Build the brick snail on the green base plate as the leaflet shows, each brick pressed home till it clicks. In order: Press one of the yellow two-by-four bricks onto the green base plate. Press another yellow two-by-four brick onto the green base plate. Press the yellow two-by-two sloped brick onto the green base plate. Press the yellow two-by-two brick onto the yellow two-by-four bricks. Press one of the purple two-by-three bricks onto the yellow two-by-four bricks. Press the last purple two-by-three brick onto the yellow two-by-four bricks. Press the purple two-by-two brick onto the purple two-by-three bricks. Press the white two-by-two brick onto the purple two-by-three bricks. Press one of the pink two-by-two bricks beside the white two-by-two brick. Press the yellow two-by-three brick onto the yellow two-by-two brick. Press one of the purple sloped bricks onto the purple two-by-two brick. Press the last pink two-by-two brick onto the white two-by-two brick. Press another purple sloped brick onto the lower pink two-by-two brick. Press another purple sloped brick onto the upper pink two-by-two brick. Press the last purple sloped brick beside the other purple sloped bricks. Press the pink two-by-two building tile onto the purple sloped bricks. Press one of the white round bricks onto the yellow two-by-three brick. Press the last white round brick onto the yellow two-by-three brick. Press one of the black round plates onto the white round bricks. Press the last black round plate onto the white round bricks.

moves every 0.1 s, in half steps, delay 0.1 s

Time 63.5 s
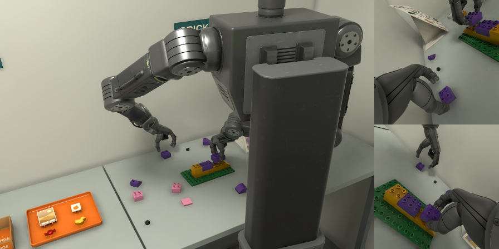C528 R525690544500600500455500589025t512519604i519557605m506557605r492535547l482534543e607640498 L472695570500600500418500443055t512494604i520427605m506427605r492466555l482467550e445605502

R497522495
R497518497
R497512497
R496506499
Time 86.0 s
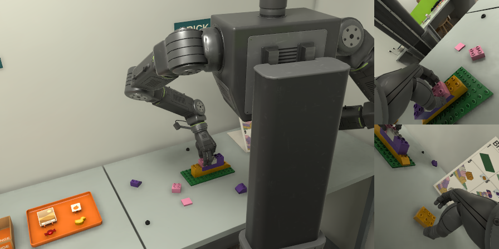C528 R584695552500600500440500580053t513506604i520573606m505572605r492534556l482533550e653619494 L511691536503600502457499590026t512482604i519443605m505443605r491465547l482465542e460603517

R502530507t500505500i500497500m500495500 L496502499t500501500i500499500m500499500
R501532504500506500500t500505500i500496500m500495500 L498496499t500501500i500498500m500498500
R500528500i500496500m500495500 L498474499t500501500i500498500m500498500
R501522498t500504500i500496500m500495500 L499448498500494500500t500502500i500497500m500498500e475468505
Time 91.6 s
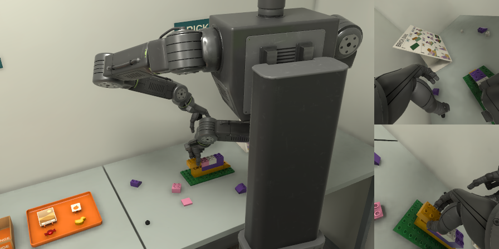C528 R503689534503600502460500592025t513518604i518557605m504557605r492535547l482535543e587638502 L508669562500600500418500442055t512495604i519427605m505427605r492466556l482467550e440588507

R505506504e504496522
Re501496517
R502504499
hold
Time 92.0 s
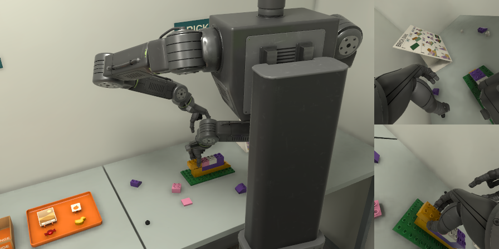C528 R503690534503600502460500592025t513518604i518557605m504557605r491536547l482535543e587638505 L508669562500600500418500442055t512495604i519427605m505427605r492466556l482467550e440588507

R502502499
R501502502t501531489
R501502504
R501502502
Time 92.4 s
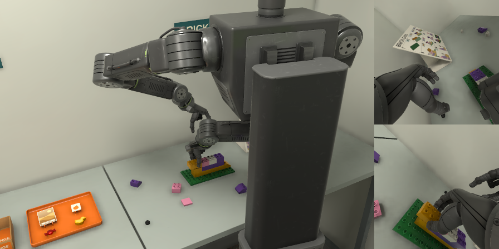C528 R503690535503600502460500592025t512518605i518556605m504557605r491536547l482535543e587638506 L508668562500600500418500442055t512495604i519427605m505427605r492466556l482467550e440588507

R503500497
R506504495
R506514495
R505518497
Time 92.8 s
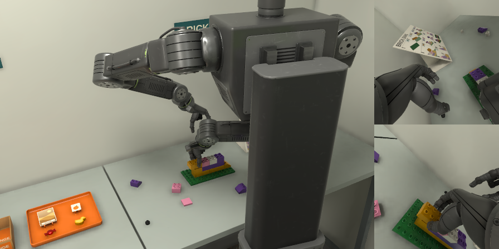C528 R503690535503600502460500592025t512518604i518556605m504557605r491536547l482535543e587638506 L508669562500600500418500442055t512495604i519427605m505427605r492466556l482467550e440588507

hold
R505510497
hold
hold
R505508497t501517496i500492498m501492497 L506514521500484500500
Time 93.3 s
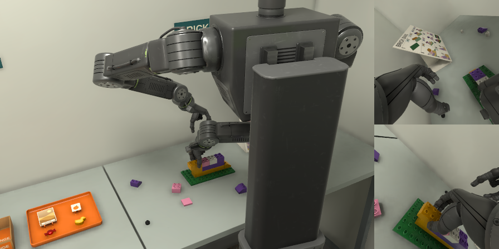C528 R504691535503600502460500592025t512518604i518556605m504556605r491536547l482535543e587638506 L508669562500600500418500442055t512495604i519427605m505427605r492466556l482467550e440588507

R505506497t500501500i500500501m500499500 L512530543500466500500
R505504497t500499500i500501500m500501500 L518552572500444500500
R505498497t500498500i499501500m499501500 L523566592500430500500
R502472499t500498500i499502499m500502500 L525574606502420501500
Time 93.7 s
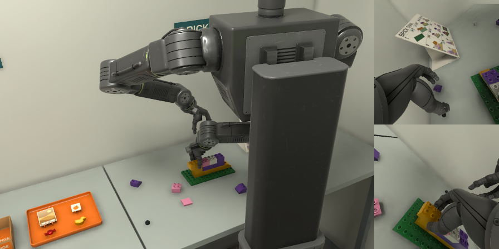C528 R504692534503600502460500592030t512516605i518558606m504559605r491536547l482535543e587638505 L510676572500600499435499424055t512495604i519427605m505427605r492466556l482467550e446598509

R503446497500496500500t500498500i500502500m500502500 L528576610502414501500
R502428494501482502500t500493500i501508500m500508500r500500501l500499503e518498522 L526574602504418501500
R506428487503468505500t501490500i501513500m501513500r500498505e535498531 L524568588504426501500
R517448463504458507500i501512500l501498505e555500525 L518562566504442501500
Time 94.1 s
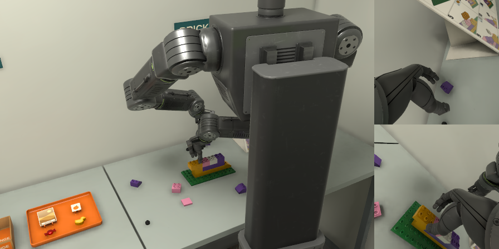C528 R504684534503600502456499590039t512512605i519563606m504564605r491536548l482535544e589638506 L513687587500600499470499405055t512495604i519427605m505427605r492466556l482467550e460610512

R531472438504454507500r500499503l500499503e572502511 L513552546502456501500
R544490417502452507500t500499500r500500502l500500502e583502502 L508534523502472501500
R550496409498452506500r500500502l500500501e583498502
R553496407495452503500l501500501e580494505
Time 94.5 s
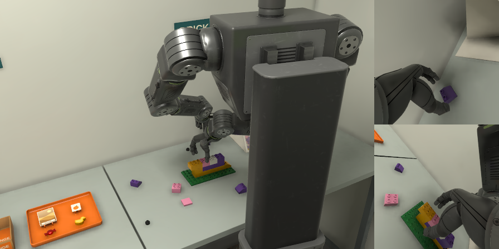C528 R509679525498600504434495575054t512505605i519573606m505572605r491534553l481533548e599638509 L515695595501600499494499400055t512495604i519427605m505427605r492466556l482467550e476617515

R554496410494452500500i501500500r500500502l501500501e572490509
R555496412492452498500l500500501e567488512
R559498413493452496500l500500501e564484515
R566500418495452494500r500500501e564482517 L501500498
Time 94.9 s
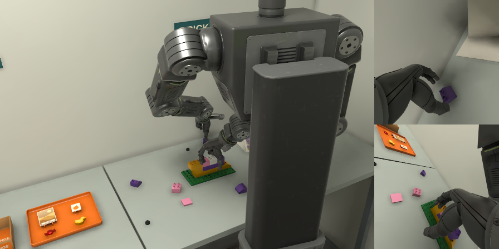C528 R517678510497600500416497555054t512506605i520573606m505573605r491534555l482533549e612637510 L515695595500600500495500400055t512495604i519427605m505427605r492466556l482467550e477617515

R570502421499452496500
R572510426501452496500
R568518433503454497500
R555528448501460498500
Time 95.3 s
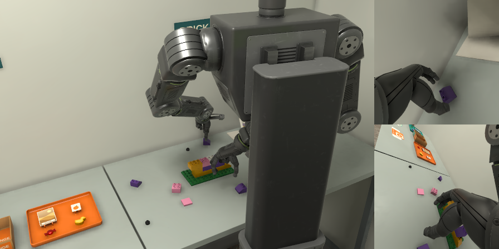C528 R530679496499600500404499527054t512506605i520573606m505573605r491534555l482533550e625633512 L515695595500600500495500400055t512495604i519427605m505427605r492466556l482467550e477617515

R540534464501470498500
R522528482500482500500
hold
hold
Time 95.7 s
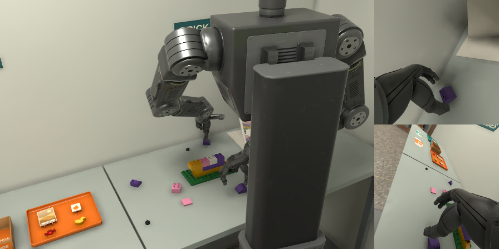C528 R536683492500600500401500514054t512506605i520573606m505573605r491534555l482533550e629631514 L515695595500600500495500400055t512495604i519427605m505427605r492466556l482467550e477617515

L501498498
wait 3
R499500498
R497500497 L499498498
hold
hold
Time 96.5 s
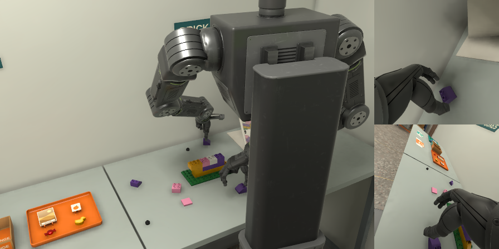C528 R535684492500600500401500513054t512506605i520573606m505573605r491534555l482533550e629631514 L515695595500600500495500400055t512495604i519427605m505427605r492466556l482467550e477617515

R499500498 L499498498
hold
hold
L500512500500502500500t500495500i500506500m501505500
L500524500
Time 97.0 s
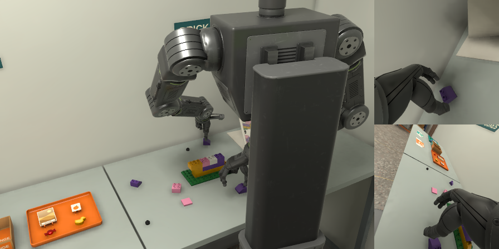C528 R535684492500600500401500513054t512506605i520573606m505573605r491534555l482533550e629631514 L515695595500600500495500400053t512494604i519428605m505428605r492466556l482467550e477617515

L500534500t500495500m500505500
L502536499t500495500i500505500m500505500
L501530498t500495500i500505500m500505500
L501524498m500505500
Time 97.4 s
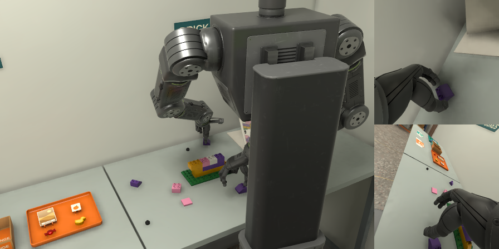C528 R535684492500600500401500513054t512506605i520573606m505573605r491534555l482533550e629631514 L515701596500600500494500400040t512488604i519435605m505435605r492466556l482467550e482618516

L499514498t500496500i500504500m500505500
Lt500496500i500504500m500505500
Lt500496500i500504500m500505500
Lt500496500i500504500m500505500
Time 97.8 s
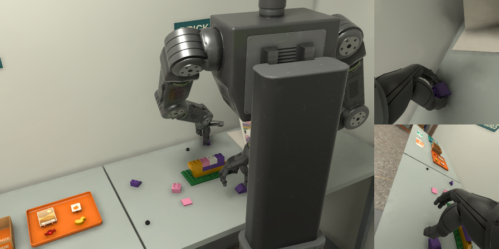C528 R535684492500600500401500513054t512506605i520573606m505573605r491534555l482533550e629631514 L515703596500600500494500400030t512484605i519440605m505441605r492466556l482467550e484619516

Lt500501500i500504500m499500500
Li500502500m500499500
Lt501488498i500504499m500506498r500500499l500500499
L501494496t502474493i499509497m500512496r500500497l500500498
